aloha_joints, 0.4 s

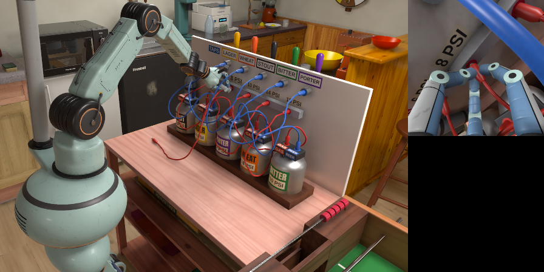R joints -17 40 88 -103 21 -76, 734 139 284, 80 -10 -59, -59 -16 -79, 7, tips 0 -8 143, 14 6 146, -12 3 144. Torso joints 311. Base. Camera -334 -948 844, 57 67 -47, 77 -64 3
[-0.296, 0.696, 1.537, -1.794, 0.365, -1.332, 0.05, 0.000, -0.008, 0.143, 0.014, 0.006, 0.146, -0.012, 0.003, 0.144, 0.311, 0.000, 0.000, 0.000]

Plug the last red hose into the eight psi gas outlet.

[-0.287, 0.735, 1.465, -1.717, 0.353, -1.419, 0.10, 0.000, 0.008, 0.133, -0.017, -0.011, 0.122, 0.017, -0.010, 0.124, 0.311, 0.000, 0.000, 0.000]
